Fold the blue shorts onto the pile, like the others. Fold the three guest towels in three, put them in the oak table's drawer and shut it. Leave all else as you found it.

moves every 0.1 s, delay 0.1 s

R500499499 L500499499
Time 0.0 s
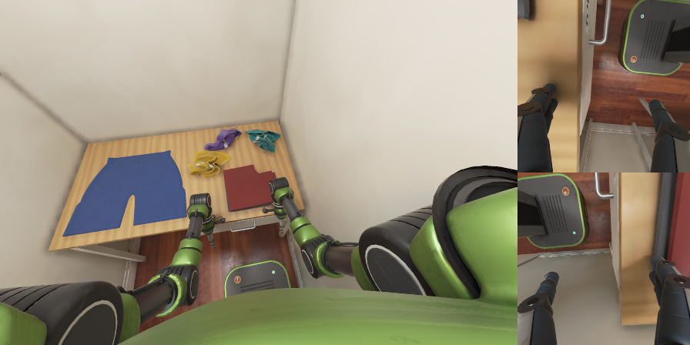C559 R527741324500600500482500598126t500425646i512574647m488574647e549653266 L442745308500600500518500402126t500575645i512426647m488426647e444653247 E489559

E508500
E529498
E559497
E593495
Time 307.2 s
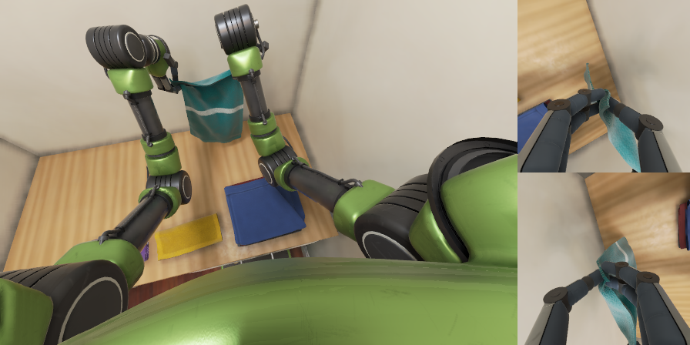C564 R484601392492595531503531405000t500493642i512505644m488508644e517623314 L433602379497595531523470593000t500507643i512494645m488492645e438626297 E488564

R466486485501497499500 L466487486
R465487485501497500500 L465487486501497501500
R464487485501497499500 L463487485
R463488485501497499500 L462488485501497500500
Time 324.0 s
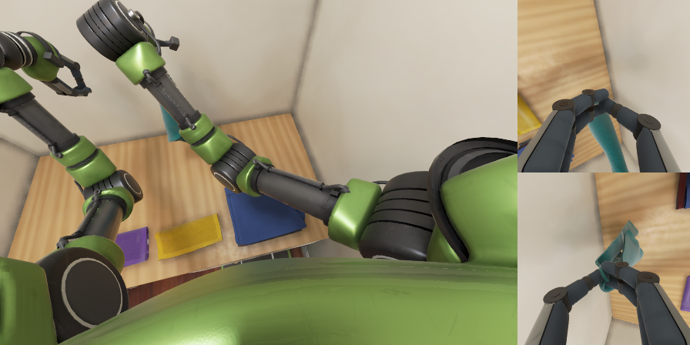C564 R431591374491594533518534408000t500493642i512505644m488507644e488606303 L377591361491594533510468594000t500504641i512498645m488498645e405619291 E488564

hold
hold
Lt500497499i500503499m500503499
Lt500486493i500512494m500512494
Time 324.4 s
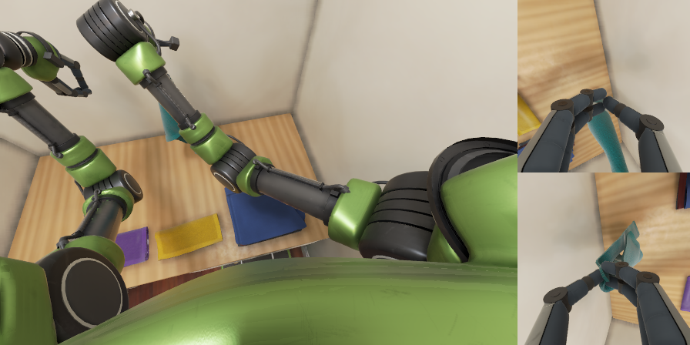C564 R431591374491594533518534408000t500493642i512505644m488507644e488606303 L377591361491594533510468594000t500507643i512496646m488496646e405619291 E488564

Lt500476486i500519489m500520489
hold
Lt500487493i500511494m500511494
Lt500495497i500506497m500506497
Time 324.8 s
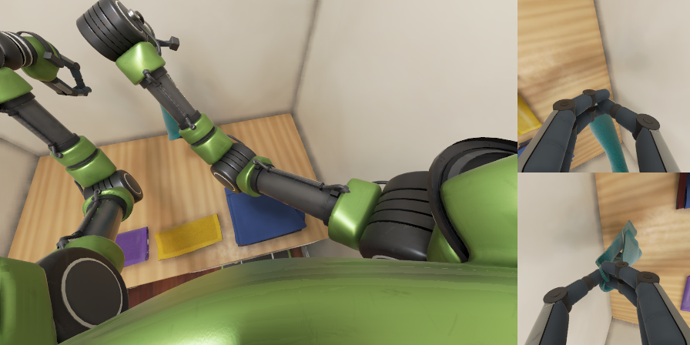C564 R431591374491594533518534408000t500493642i512505644m488507644e488606303 L377591361491594533510468594000t500500640i512499644m488500645e405619291 E488564

Lt500501501i500501500m500501500
Lt500507503i500496502m500496502
hold
hold
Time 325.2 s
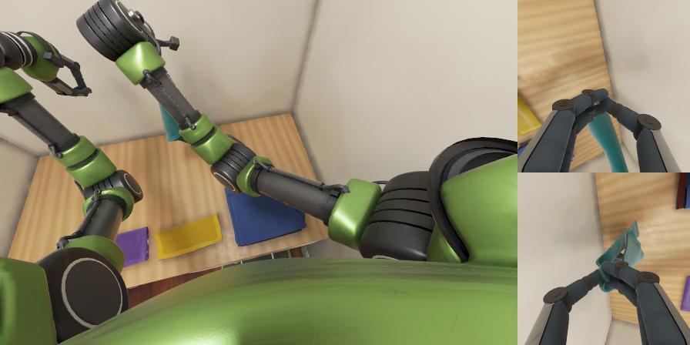C564 R431591374491594533518534408000t500493642i512505644m488507644e488606303 L377591361491594533510468594000t500504642i512497646m488497646e405619291 E488564

hold
Lt500501500i500501500m500500499
Lt500489494i500509495m500509495
Lt500478487i500518490m500518490
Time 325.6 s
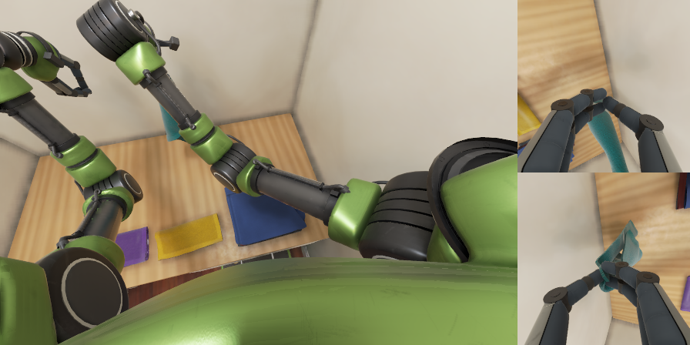C564 R431591374491594533518534408000t500493642i512505644m488507644e488606303 L377591361491594533510468594000t500506642i512497646m488497645e405619291 E488564

Lt500477486i500519489m500519489
Lt500486492i500512493m500513493
Lt500494497i500507497m500507497
Lt500500501i500501499m500502499
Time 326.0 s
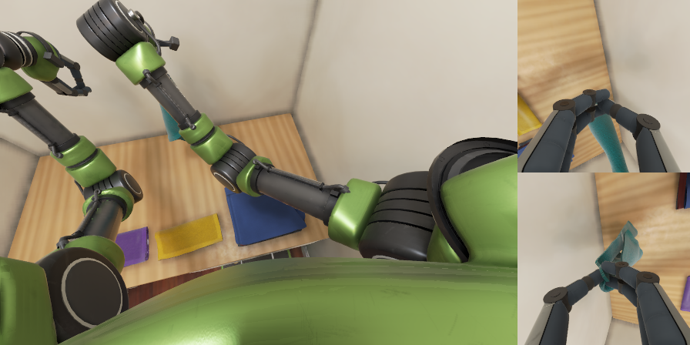C564 R431591374491594533518534408000t500493642i512505644m488507644e488606303 L377591361491594533510468594000t500501640i512499644m488500644e405619291 E488564

Lt500506503i500497502m500497502
Lt500506503i500496502m500496502
Lt500506502
hold
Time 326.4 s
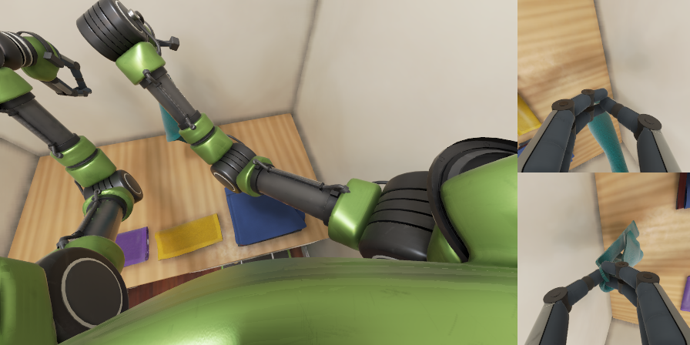C564 R431591374491594533518534408000t500493642i512505644m488507644e488606303 L377591361491594533510468594000t500506642i512496646m488496646e405619291 E488564

hold
Lt500494497i500505497m500505497
Lt500482491i500514493m500514493
Lt500475485i500521488m500521488
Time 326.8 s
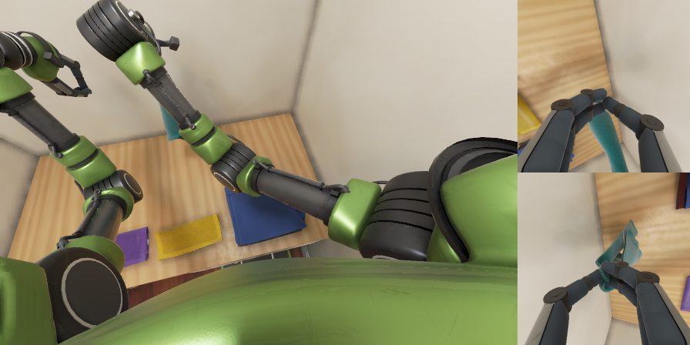C564 R431591374491594533518534408000t500493642i512505644m488507644e488606303 L377591361491594533510468594000t500506642i512497645m488497646e405619291 E488564

Lt500481489i500516491m500516491
Lt500490495i500509495m500510495
Lt500497499i500504498m500504498
Lt500503502i500499501m500499501
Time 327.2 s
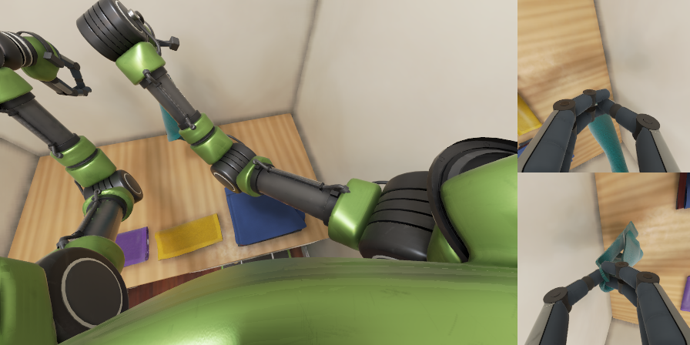C564 R431591374491594533518534408000t500493642i512505644m488507644e488606303 L377591361491594533510468594000t500501640i512499644m488500645e405619291 E488564

Lt500507503i500496502m500496502
hold
Li500497501
hold
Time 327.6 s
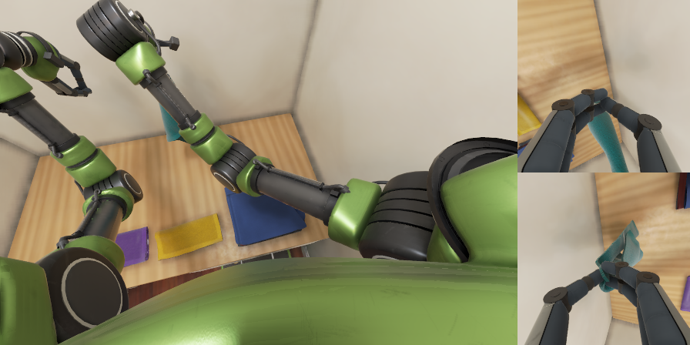C564 R431591374491594533518534408000t500493642i512505644m488507644e488606303 L377591361491594533510468594000t500505642i512496646m488497646e405619291 E488564

Lt500501500i500500499
Lt500489494i500510495m500509495
Lt500478487i500518490m500518489
Lt500477486i500519490m500520489
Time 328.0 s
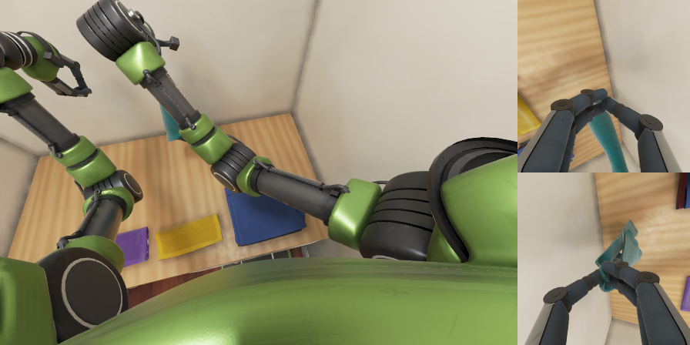C564 R431591374491594533518534408000t500493642i512505644m488507644e488606303 L377591361491594533510468594000t500503641i512498644m488499645e405619291 E488564

Lt500486492i500512494m500513493
Lt500494497i500507497m500507497
Lt500500501i500501500m500502500
Lt500506503i500497502m500497502
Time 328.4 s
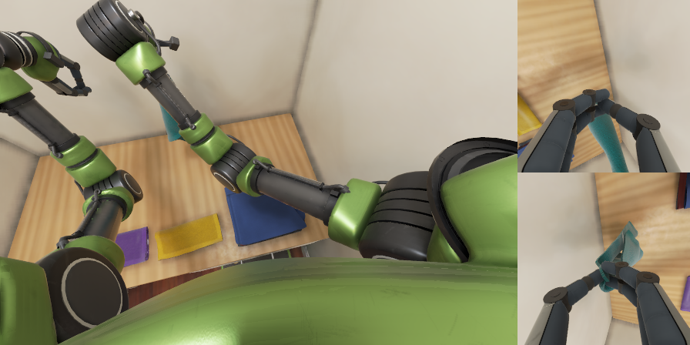C564 R431591374491594533518534408000t500493642i512505644m488507644e488606303 L377591361491594533510468594000t500501640i512499645m488499645e405619292 E488564

Lt500507503i500496502m500496502
Lt500506502
hold
Lm500499500
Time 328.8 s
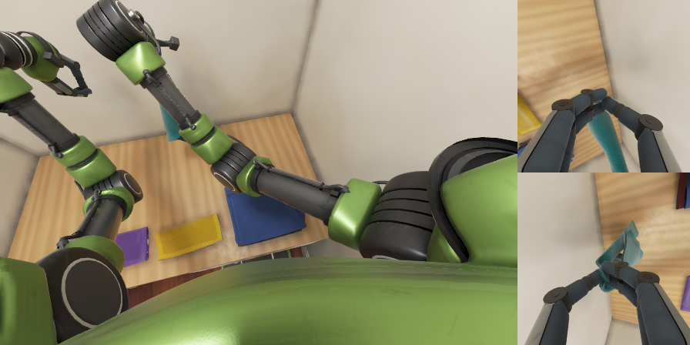C564 R431591374491594533518534408000t500493642i512505644m488507644e488606303 L377591361491594533510468594000t500507643i512496646m488496647e405619291 E488564

Lt500490496i500508496m500508496
Lt500480489i500516491m500517491
Lt500476485i500520488m500520488
L501500498501501501500t500487491i500510493m500510493
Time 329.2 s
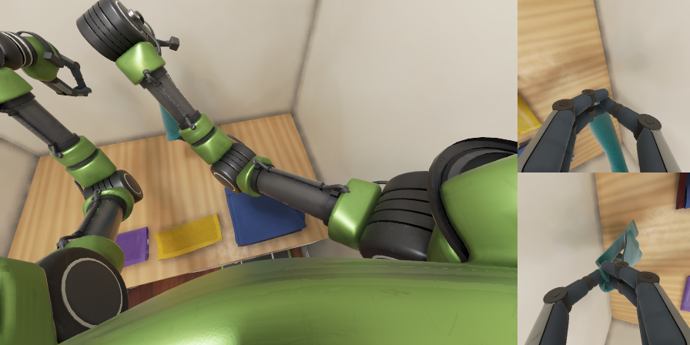C564 R431591374491594533518534408000t500493642i512505644m488507644e488606303 L377591361491594533510468594000t500502641i512499645m488499645e405619291 E488564

R502499500501502500500 L501501497502502502500t500508501i500491501m500491500
R501499500501504500500 L500504496503505504500t500524505i500479503m500477503
R501499500500506500500 L500508495504508506500t500526506i500478504m500478504
R500499501500508500500 L500512494506512510500t500519504i500483503m500482503
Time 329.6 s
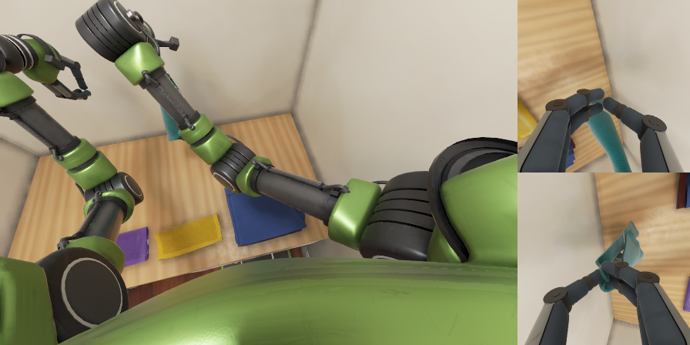C564 R431591375492594534516535408000t500493642i512505644m488507644e488606303 L377592360490593535514467593009t500514642i512488646m488487646e405620290 E488564

R500498502500510500500 L499515493508515512500t500507501i500492501m500492501
R500498502500511500500 L500518492509518514500
R500498502501512500500 L500519491510519515500
R500499502501512500500 L501519491510519515500m500500499
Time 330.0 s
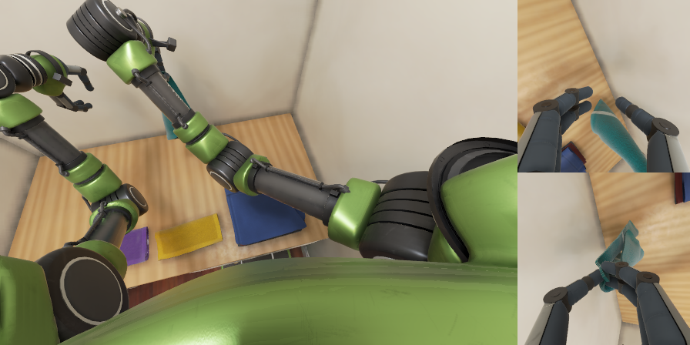C564 R431590376496594534504534406000t500493642i512505644m488508644e486602303 L376597358484587546536462585033t500526645i512476647m488475648e407629282 E488564

R500499502501513500500 L502518492510519515500i500500499m500501499
R501498503500513501500 L502518492510519515500t500499500
R501498503500513501500 L503518492510519515500t500499501i500501500m500501500
R501499503500513500500 L503519492510519515500i500501500
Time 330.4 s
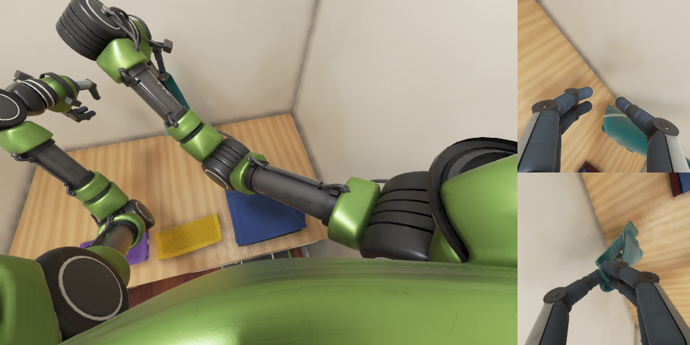C564 R430590377500594535493535407000t500493642i512505644m488508644e484600303 L376603357481580557556461573032t500525645i512476647m488476647e410634275 E488564

R500499503500512500500 L503518493509519516500
R500498503500512500500 L504518493508517518500
R500499503500511500500 L505518494507516520500
R501498503500511500500 L507518494506514521500
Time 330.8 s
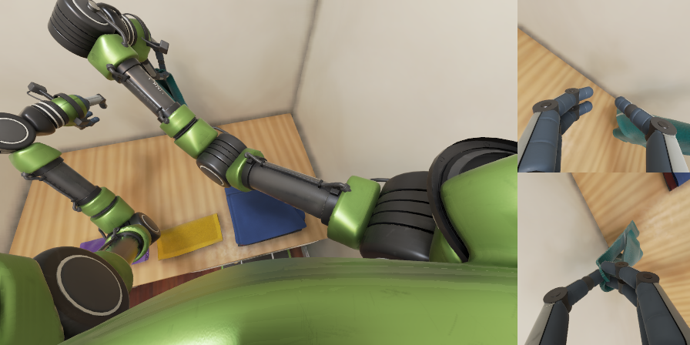C564 R430590378505594534480534408000t500493642i512505644m488508644e482596304 L377608355480570568576467556031t500525646i512477647m488477647e413640267 E488564

R501499504501511500500 L509519494505514522500
R501498504501511500500 L511519494504513522500
R500499504500511500500 L512519495504513522500
R500498503500511501500 L512518495504513522500
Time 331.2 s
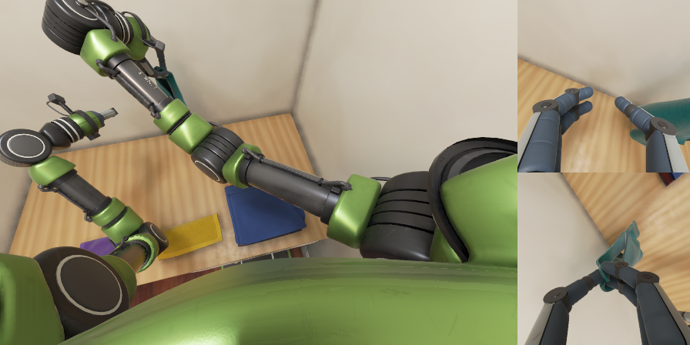C564 R430590380510594534468535412000t500493642i512505644m488508645e480590305 L379615353475560576590486541031t500525646i512477647m488477647e420645259 E488564

R500498503500511501500 L513518495505514522500
R501499503500511500500 L514517495505514522500
R501499503500510500500 L515517496505514522500
R501499503500510500500m500481491 L516515496505513522500
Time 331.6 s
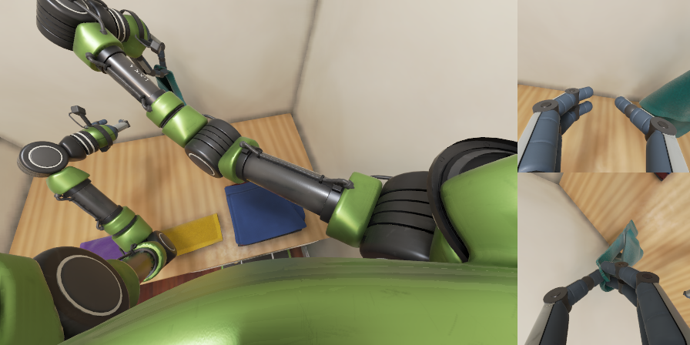C564 R429590381513594532458535416000t500493642i512505644m488508645e478584306 L383621352473549583596507527031t500525646i512477647m488477647e426648253 E488564

R501498502500511501500 L516514497504513522500
R501498502500510500500 L516513496503513523500
R501498501501508500500 L516511496502512523500
R501499501501506500500 L517509496500511524500
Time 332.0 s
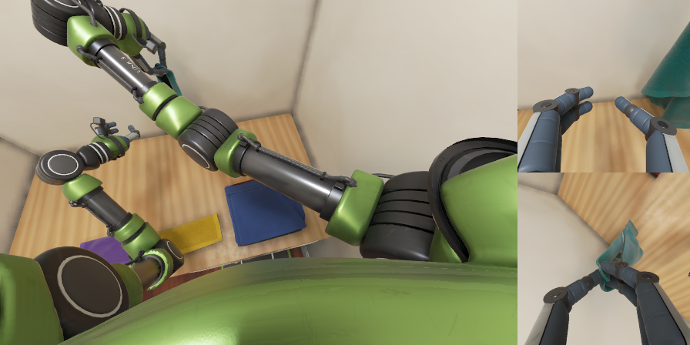C564 R429590382516594530450534421000t500493642i512504644m488508645e477580307 L387625352475540588595527515031t500525646i512477647m488477647e431650249 E488564

L518508496498510524500
R502499500500503501500 L519508496497509524500
R502499500 L520508496496508524500
R502499500500503500500 L521507496496508525500
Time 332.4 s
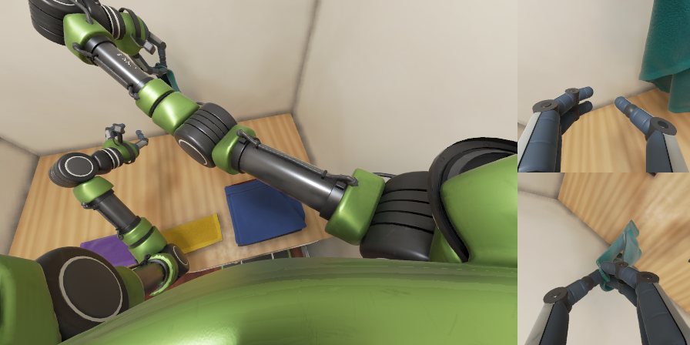C564 R429590383517594530446535423000t500493642i512504644m488508645e477576307 L393628351474534590584554504031t500525646i512477647m488477647e436651245 E488564

L522506495496508525500
R501499500500503500500 L523506496496508525500
L522506496497508524500
R502498499 L517504497498506518500
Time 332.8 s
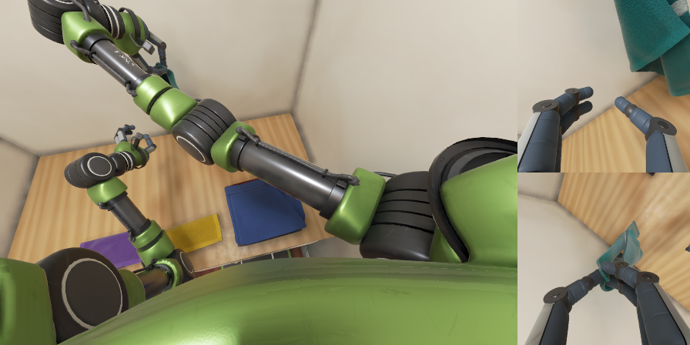C564 R429590383518594530444535425000t500493642i512504644m488508645e477574307 L399630350473531591569572496031t500525646i512477647m488477647e439652242 E488564

hold
hold
hold
hold
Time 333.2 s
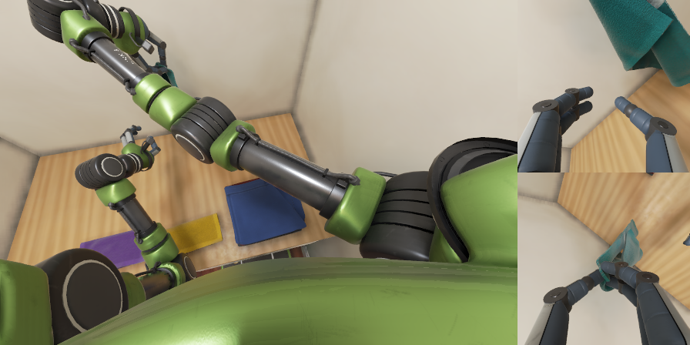C564 R429590383518594529443534425000t500493642i512504644m488508645e476573308 L402631349473529592559580492031t500525646i512477647m488477647e442652240 E488564

hold
hold
hold
hold
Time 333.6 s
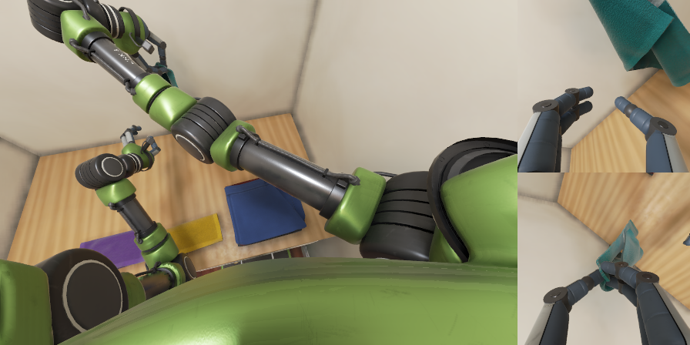C564 R429590383518594529443534425000t500493642i512504644m488508645e476573308 L402631349473529592559580492031t500525646i512477647m488477647e442652240 E488564

hold
hold
hold
hold
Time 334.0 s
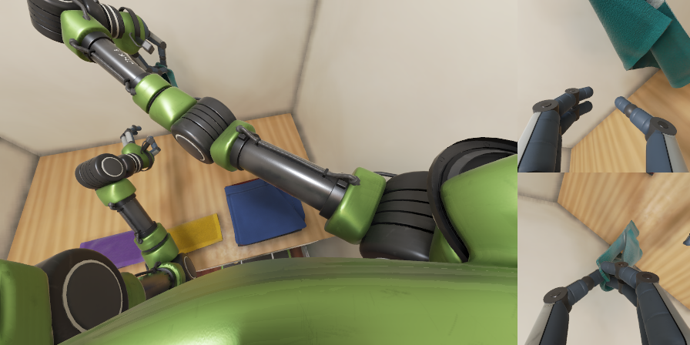C564 R429590383518594529444534425000t500493642i512504644m488508645e476573308 L402631349473529592559580492031t500525646i512477647m488477647e442652240 E488564

hold
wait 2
L508501499499502508500
L515502499497505515500
R502499499 L522504499497507522500
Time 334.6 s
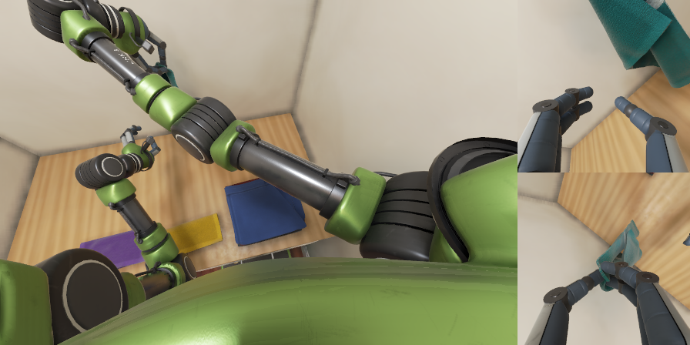C564 R429590383518594529444534425000t500493642i512504644m488508645e477573308 L402631349473529592557582491031t500525646i512477647m488477647e442652239 E488564

L524504500496508524500
L524504501496508525500
L523503503496508525500
L524503504495507525500
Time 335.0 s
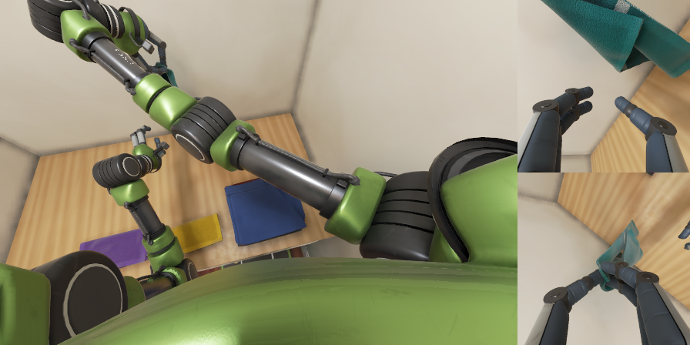C564 R429590383518594529443534425000t500493642i512504644m488508645e476573308 L409633350474526593533593483031t500525646i512477647m488477647e445652235 E488564

L525502505494506525500
L526502506492504525500
L527502507492504524500
L528502507492504524500
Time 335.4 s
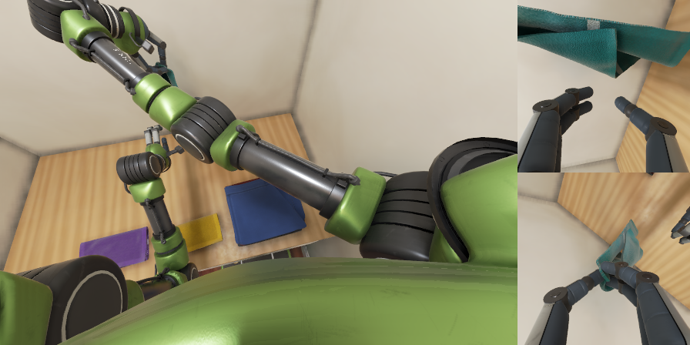C564 R429590383518594529444535425000t500493642i512504644m488508645e476573308 L417634352473525593505597476031t500525646i512477647m488477647e445652235 E488564

L528502508492504524500
L528502508492504525500
L528501508492504525500
L527501507492504525500
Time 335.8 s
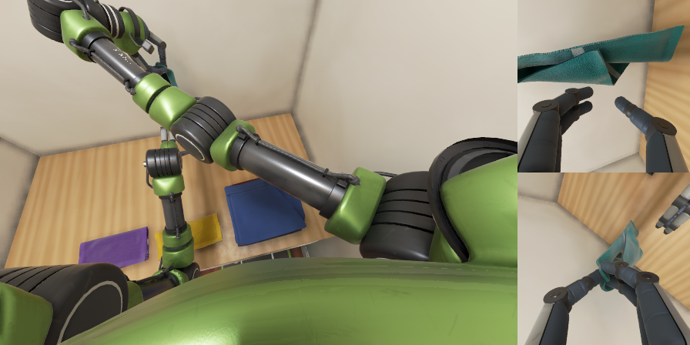C564 R429590383518594529444534425000t500493642i512504644m488508645e476573308 L425635354470526592479592468031t500525646i512477647m488477647e446652237 E488564

L525501507492504525500
L523501507492504525500
L521500507491503524500
L520499508489502523500
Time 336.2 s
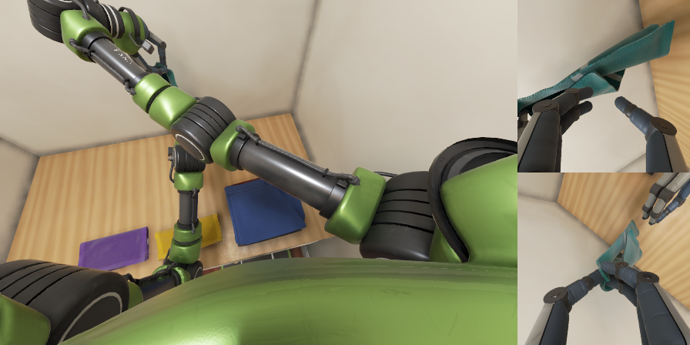C564 R429590383518594529444534425000t500493642i512504644m488508645e476573308 L431635357468525591457582462031t500525646i512477647m488477647e446652240 E488564

L518499509487501522500
L517499510486500522500
L516499511485500522500
L515499512485500522500
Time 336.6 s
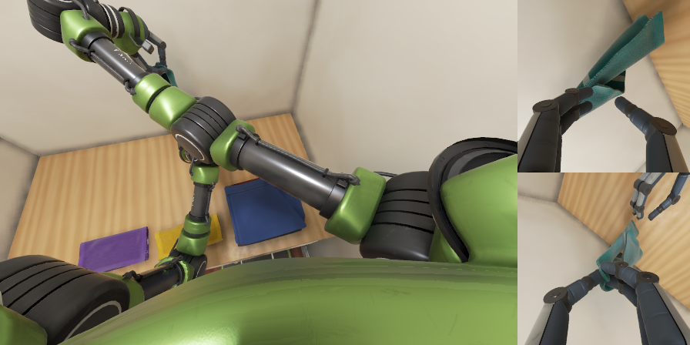C564 R429590383518594529444534425000t500493642i512504644m488508645e476573308 L437636360462529588436560452031t500525646i512477647m488477647e450651248 E488564

L514499514485500521500
L512499515485500521500
L511499516485500521500
L510499516485500521500
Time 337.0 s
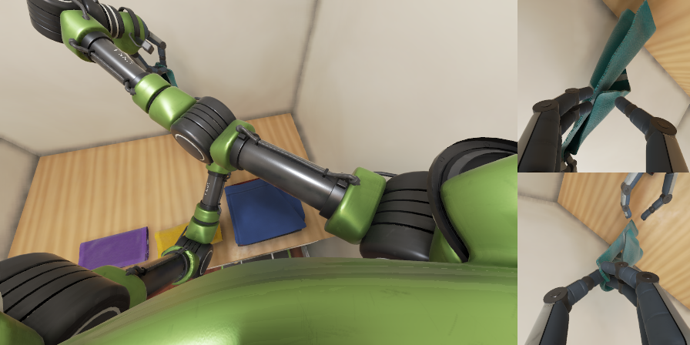C564 R429590383518594529444534425000t500493642i512504644m488508645e476573307 L441636364454533583425535444031t500525646i512477647m488477647e454649256 E488564

L509499516485500521500
L508499515487499519500
L506498512489500516500
L505499509492500512500
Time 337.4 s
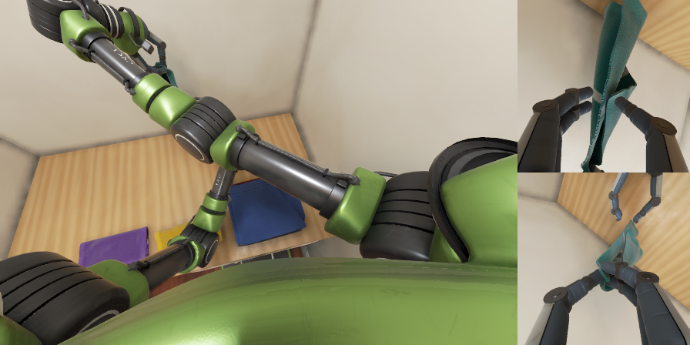C564 R429590383518594529444534425000t500493642i512504644m488508645e476573307 L443636369447535577420508441031t500525646i512477647m488477647e458646263 E488564

L503499505495500508500
L502499503497500505500
hold
hold
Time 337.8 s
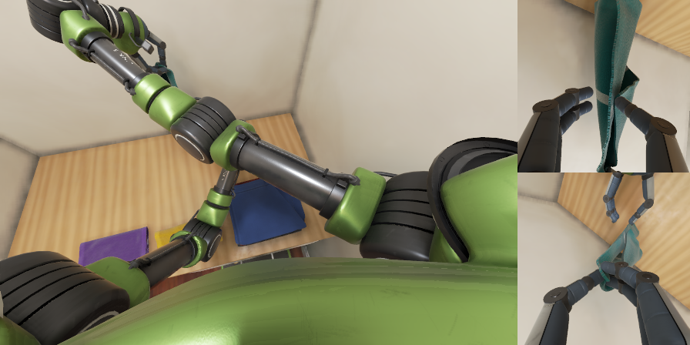C564 R429590383518594529444534425000t500493642i512504644m488508645e476573307 L444636371444535575420498440031t500525646i512477647m488477647e459646265 E488564

hold
L501500498t500497500i500503500m500503500
L500502496t500493498i500505499m500505499
L500504493t500497500i500503500m500503500
L499506491t500493498i500506498m500506498
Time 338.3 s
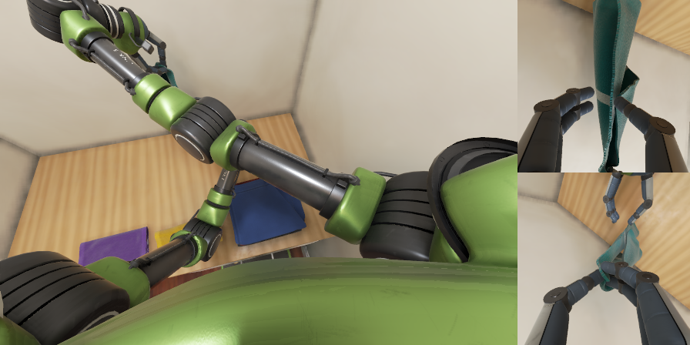C564 R429590383518594529444534425000t500493642i512504644m488508645e476573307 L444636371443535575420497441023t500520645i512480646m488480646e458646264 E488564

L497509489t500501501i500499500m500499500
L496511488i500499500m500499500
L494512488
L493511489
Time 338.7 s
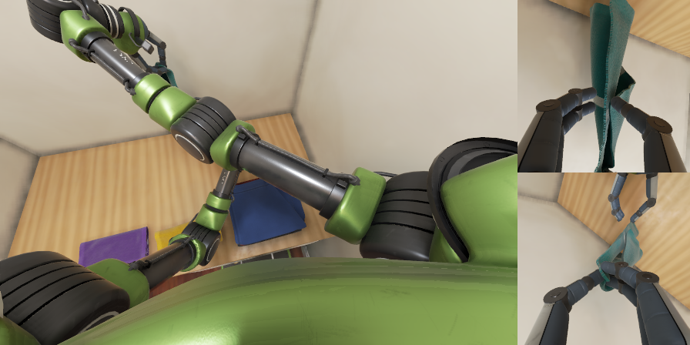C564 R429590383518594529444534425000t500493642i512504644m488508645e476573307 L443639368443535575420497441022t500520645i512481646m488481646e457647260 E488564

L491511490
L490509492
L487508494
L485507496
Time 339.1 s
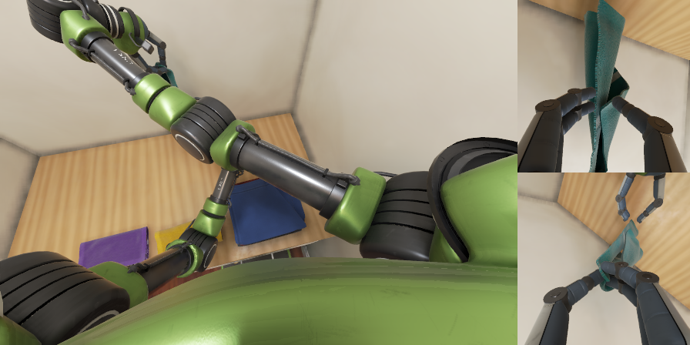C564 R429590383518594529444534425000t500493642i512504644m488508645e476573307 L439642365443534575420497441023t500521646i512481646m488481646e455649257 E488564

L483505499
L482505501
L484504504
L487503506
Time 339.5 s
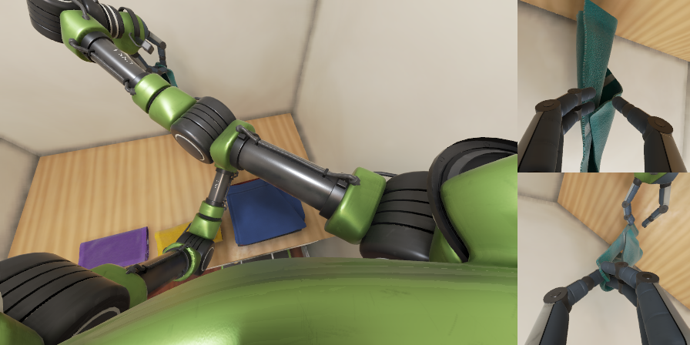C564 R429590383518594529444534425000t500493642i512504644m488508645e476573307 L434645365443535575420497441023t500521646i512481646m488481646e453649255 E488564

L492502508
L496501509
L499501508
L501500506
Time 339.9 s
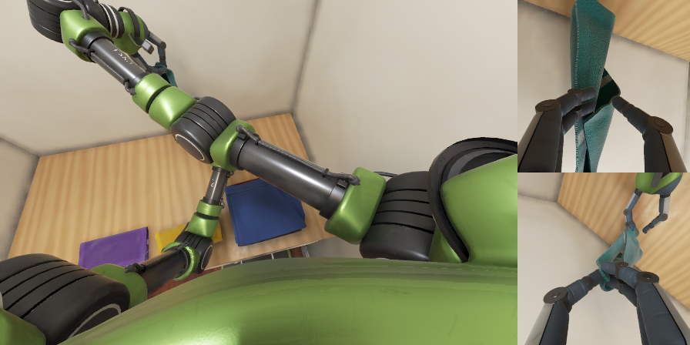C564 R429590383518594529444534425000t500493642i512504644m488508645e476573307 L431645368443535575420497441023t500521646i512481646m488481646e453649257 E488564

hold
hold
L501499500
hold
